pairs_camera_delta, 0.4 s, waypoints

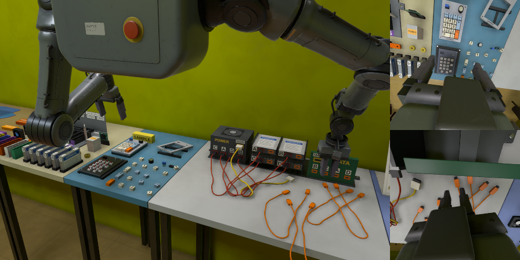R 489 154 1052, 1 87 50, 98 8 -16, 24. L -337 -64 1167, 9 81 57, 91 16 -37, 94. Base. Camera 593, 1 -93 -36

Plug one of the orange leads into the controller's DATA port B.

R: position x=+9 y=+3 z=+7 rotation rx=-0.6 ry=-0.4 rz=-0.4 | L: position x=+0 y=+0 z=+0 rotation rx=+0.0 ry=+0.0 rz=+0.0 | base forward=+0 left=+0 turn_left=+0.0
